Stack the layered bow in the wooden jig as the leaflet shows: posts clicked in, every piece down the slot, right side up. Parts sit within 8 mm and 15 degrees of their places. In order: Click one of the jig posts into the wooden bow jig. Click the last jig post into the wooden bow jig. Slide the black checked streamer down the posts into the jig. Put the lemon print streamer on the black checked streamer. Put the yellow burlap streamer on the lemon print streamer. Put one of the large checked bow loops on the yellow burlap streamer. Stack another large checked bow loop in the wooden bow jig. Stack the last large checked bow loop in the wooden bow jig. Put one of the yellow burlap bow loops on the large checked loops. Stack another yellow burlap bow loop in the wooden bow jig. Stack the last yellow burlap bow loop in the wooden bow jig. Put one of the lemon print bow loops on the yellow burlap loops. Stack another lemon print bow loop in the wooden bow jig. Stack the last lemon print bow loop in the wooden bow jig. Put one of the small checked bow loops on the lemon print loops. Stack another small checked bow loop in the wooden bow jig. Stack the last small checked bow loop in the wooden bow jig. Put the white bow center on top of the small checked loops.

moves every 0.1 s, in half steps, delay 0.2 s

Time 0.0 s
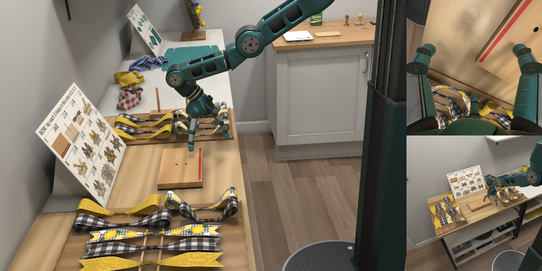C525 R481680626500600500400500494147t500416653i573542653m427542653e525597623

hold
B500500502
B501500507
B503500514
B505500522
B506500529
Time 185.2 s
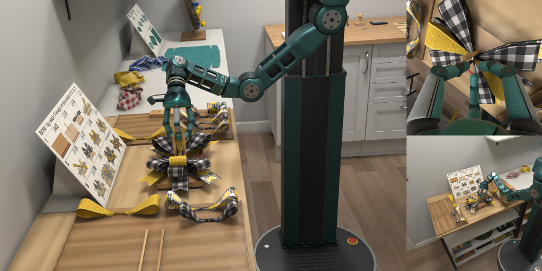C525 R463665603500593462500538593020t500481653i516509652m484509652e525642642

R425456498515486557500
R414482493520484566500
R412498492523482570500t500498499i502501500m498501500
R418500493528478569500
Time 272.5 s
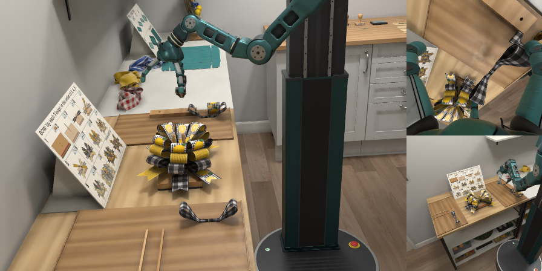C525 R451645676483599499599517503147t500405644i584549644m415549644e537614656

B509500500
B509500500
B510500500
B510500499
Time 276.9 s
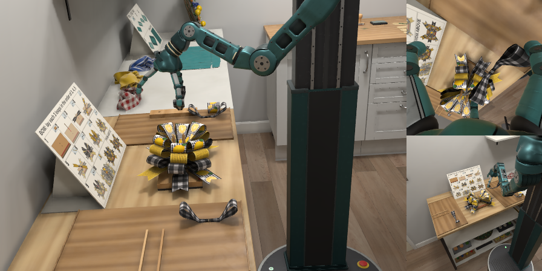C525 R451645644483599499599517502147t500405644i584549644m415549644e537614624

B510500500
B509500500
B508500500
B506500500
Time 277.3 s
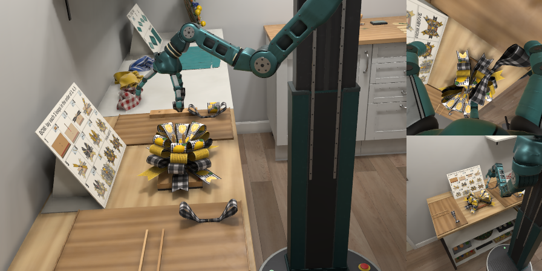C525 R451645640483599499599517502147t500405644i584549644m415549644e537614620

B505500499
hold
hold
B501500500
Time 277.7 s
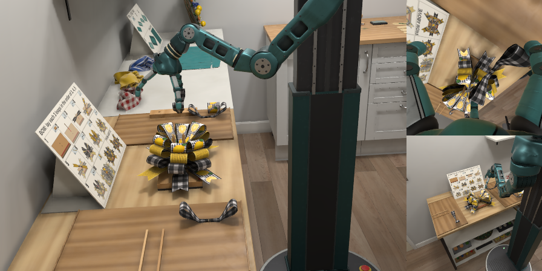C525 R451645638483599499599517502147t500405644i584549644m415549644e537614617

B502500500
B504500500
B505500500
B507500500
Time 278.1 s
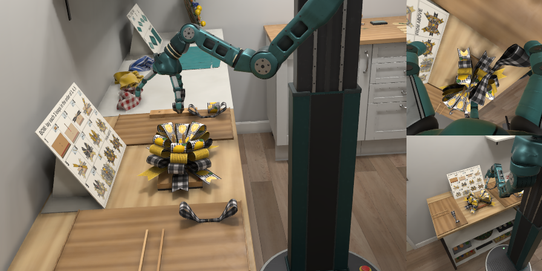C525 R451645637483599499599517501147t500405644i584549644m415549644e537614617

B508500500
B509500500
B509500500
B510500500
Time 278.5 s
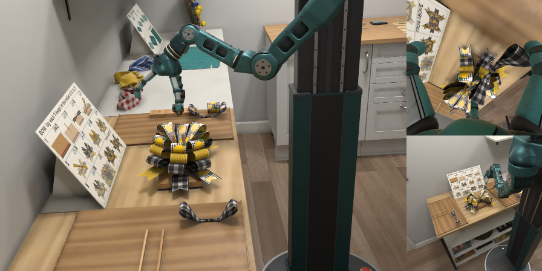C525 R451645634483599499599517501147t500405644i584549644m415549644e537614614

B511500500
B511500499
B510500499
B509500499
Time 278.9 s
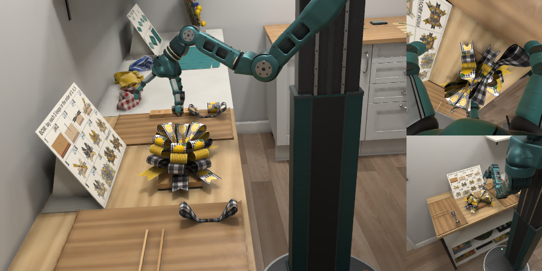C525 R451645630483599499599517501147t500405644i584549644m415549644e537614610

B508500500
B507500500
B506500500
B505500500
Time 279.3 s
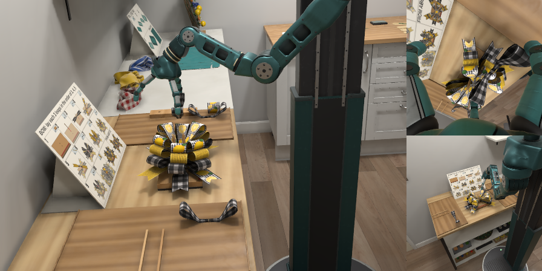C525 R451645626483599499599517501147t500405644i584549644m415549644e537614606

B503500500
hold
B501500500
B502500500
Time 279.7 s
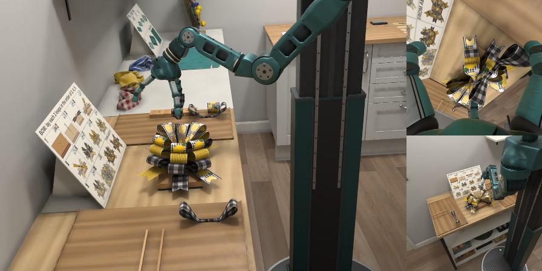C525 R451645624483599499599517501147t500405644i584549644m415549644e537614604

B504500500
B506500500
B507500500
B508500499
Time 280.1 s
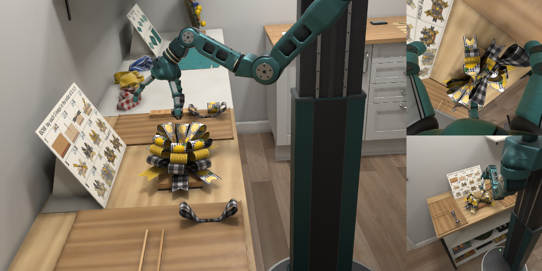C525 R451646624483599499599517501147t500405644i584549644m415549644e537614603

B509500499
B510500499
B510500500
B510500500
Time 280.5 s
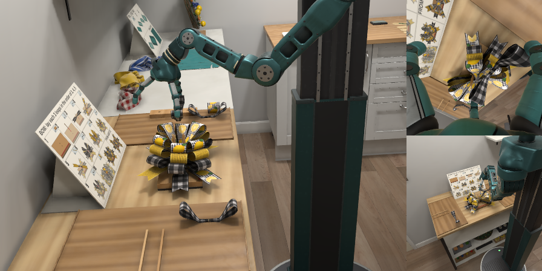C525 R451645620483599499599517501147t500405644i584549644m415549644e537614600

B510500500
B510500500
B510500500
B509500500
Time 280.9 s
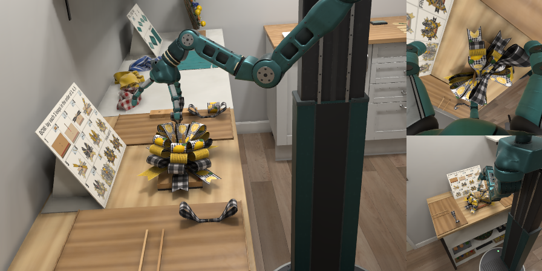C525 R451645616483599499599517501147t500405644i584549644m415549644e537614595

B507500499
B505500499
B504500500
B503500500
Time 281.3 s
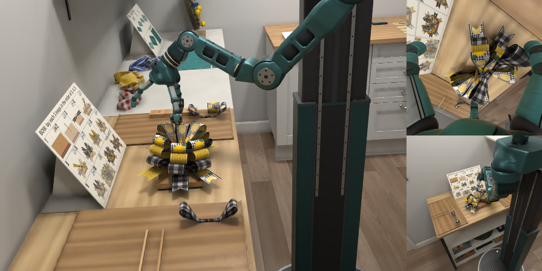C525 R451645612483599500599517501147t500405644i584549644m415549644e537614592

hold
B501500500
B502500500
B504500500
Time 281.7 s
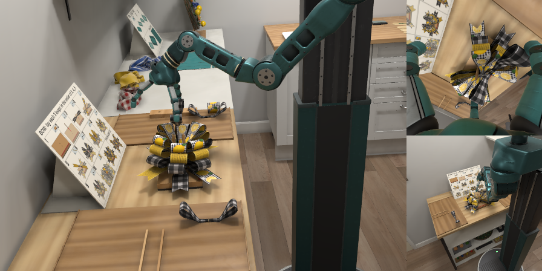C525 R451645612483599499599517501147t500405644i584549644m415549644e537614590

B506500500
B507500500
B508500500
B509500500
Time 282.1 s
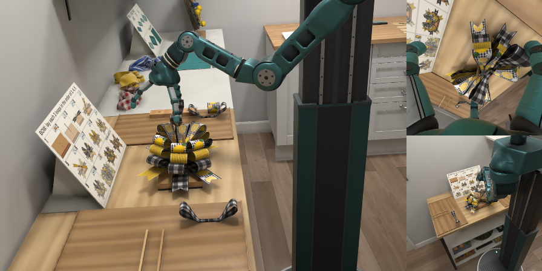C525 R451645610483599499599517501147t500405644i584549644m415549644e537614589

B510500499
B511500499
B511500499
B510500500
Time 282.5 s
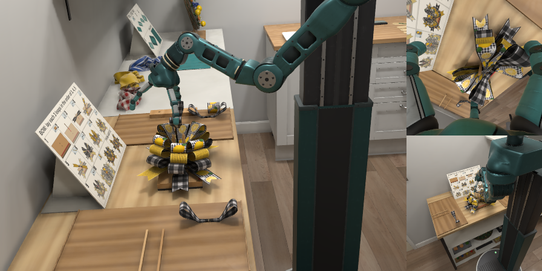C525 R451645606483599499599517501147t500405644i584549644m415549644e537614585

B510500500
B509500500
B508500500
B507500500
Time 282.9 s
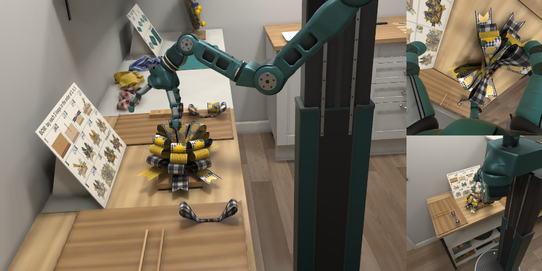C525 R451645602483599499599517501147t500405644i584549644m415549644e536614581

B506500500
B505500499
hold
B502500500
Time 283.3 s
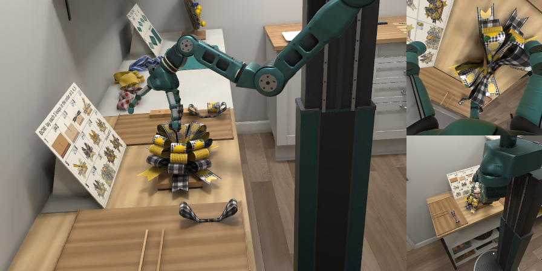C525 R451645599483599500599517501147t500405644i584549644m415549644e536614578

B502500500
B504500500
hold
hold
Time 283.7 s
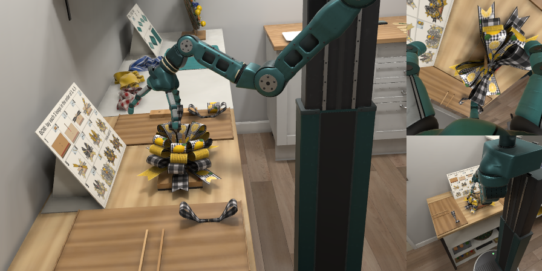C525 R451645598483599499599517501147t500405644i584549644m415549644e536614577

hold
hold
hold
R500506498
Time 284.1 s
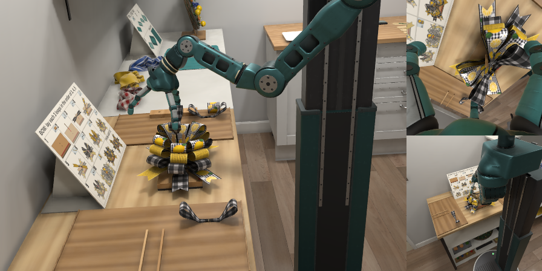C525 R451645597483599500599517501147t500405644i584549644m415549644e536614576

R499514494500500498500
R499520494
R501524496
R502532500
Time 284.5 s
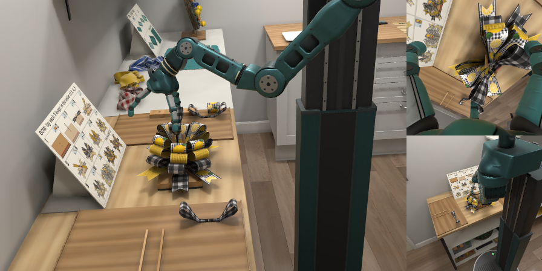C525 R451647597484599500599516501147t500405644i584549644m415549644e536614576

R500536500
R500532500
R500526500
R500518500
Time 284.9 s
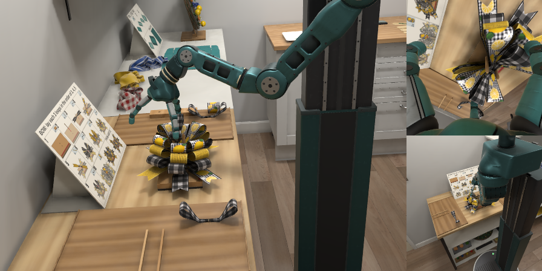C525 R451654597484599499599516501147t500405644i584549644m415549644e538615575

R500510500
R502504500
hold
R500500500
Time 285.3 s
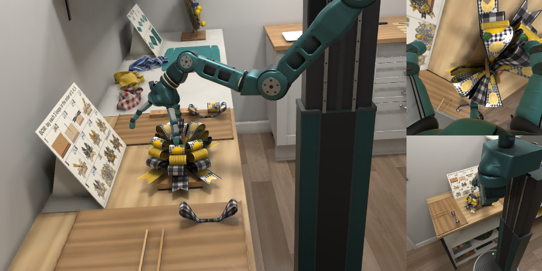C525 R451658597484599500599516501147t500405644i584549644m415549644e538615575

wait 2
Rt500498499i495497503m506497503
Rt500494497i501500499m500500499
Rt500491495i505503496m495503496
Ri506503495m494503495
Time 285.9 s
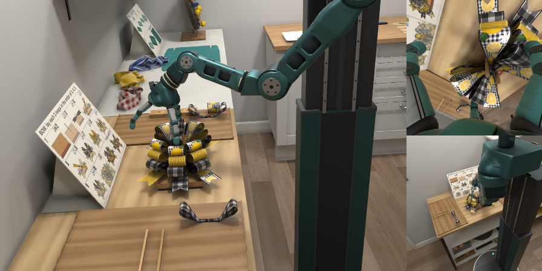C525 R451658597484599500599516501147t500405644i584549644m415549644e538616575

Rt500496497i506503496m494503496
Ri503502498m497502498
hold
hold
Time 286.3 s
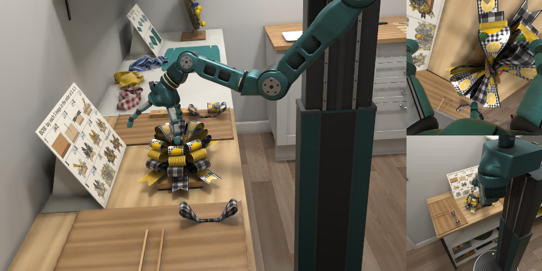C525 R451658597484599500599516501147t500396640i590552640m410552640e538616575

Rm501500500
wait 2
R501476492500498500500
R501452480500492498500
R503438454501480496500
R507446428501468492500t500497497i503501498m497502498
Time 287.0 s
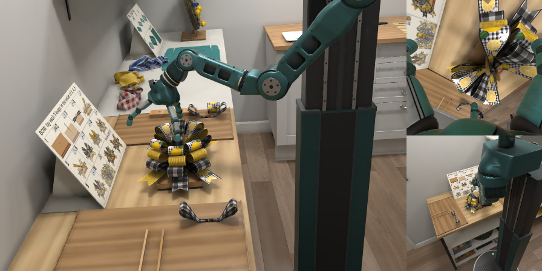C525 R451654596484599499599516502147t500396639i591553639m410552640e538615575

R513480407501458492500t500496497i504502498m495503498
R516518395501452492500t500496497m496502498
R523538390501448492500m498501499
R527538391501448492500
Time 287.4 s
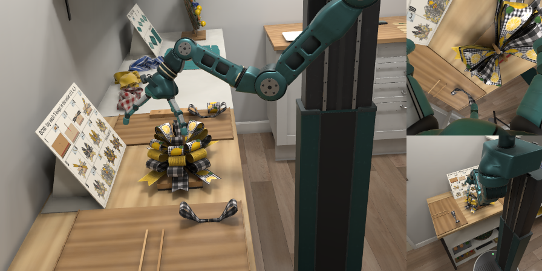C525 R453647580489599497596511526147t500393636i594554638m406554638e536614571

R529536393501448496500
R533534394498446498500
R539532395498446498500
R543532395496446497500
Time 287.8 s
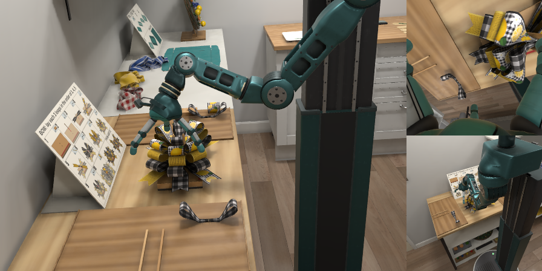C525 R459655557495600496579507561147t500391635i595555637m406555638e538618563

R546530398494446499500
R550530399494446501500
R556528401493446503500
R560526404491446503500
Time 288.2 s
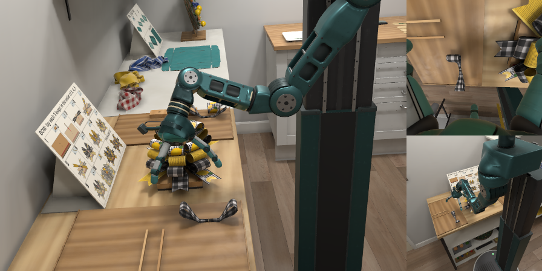C525 R468662534498600492549508587147t500391635i595555637m405555638e542621556

R558520412490450502500
R555518422490454502500
R541514444491466503500
R527508468494480501500
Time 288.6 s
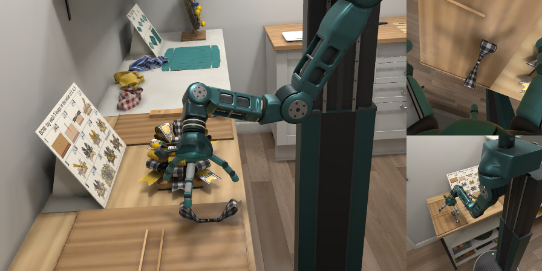C525 R481667514499599486512514598147t500391635i595555637m405555638e547624550

R512502486
R503500496498498500500
R500500500
hold
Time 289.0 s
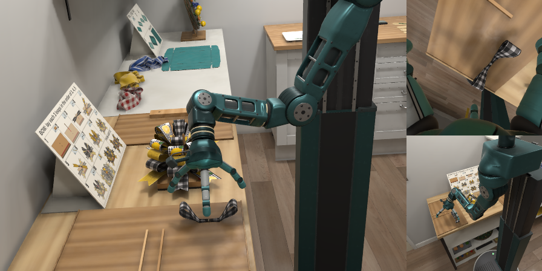C525 R486668508500598483499517598147t500391635i595555637m405555638e549625548

R500502500
R500520500500502500500
R498538498
R498550498500502500500
R498552498t500505504i497498502m503498502
